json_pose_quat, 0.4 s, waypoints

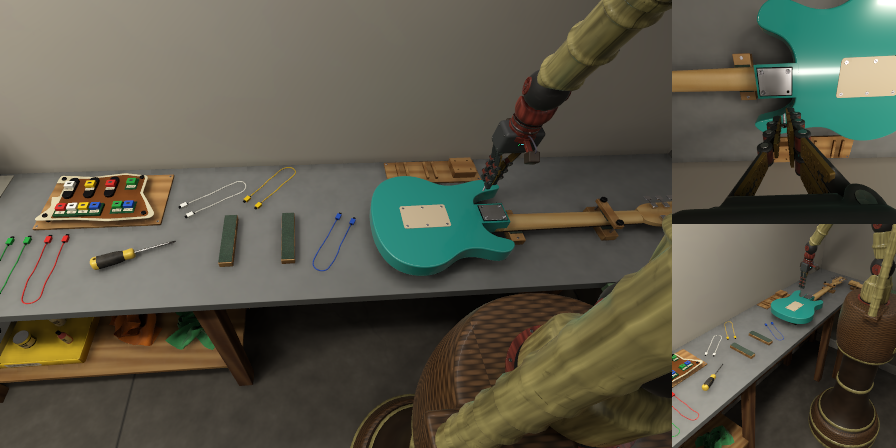R 573 -110 160, 11 0 -99, -2 100 0, 8. Base. Camera -89 362 832, 62 -7 -78, -7 -100 3
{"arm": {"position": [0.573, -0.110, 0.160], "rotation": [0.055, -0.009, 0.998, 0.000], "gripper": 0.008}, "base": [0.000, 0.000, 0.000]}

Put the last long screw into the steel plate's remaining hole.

{"arm": {"position": [0.535, -0.099, 0.150], "rotation": [0.051, -0.008, 0.999, 0.002], "gripper": 0.000}}
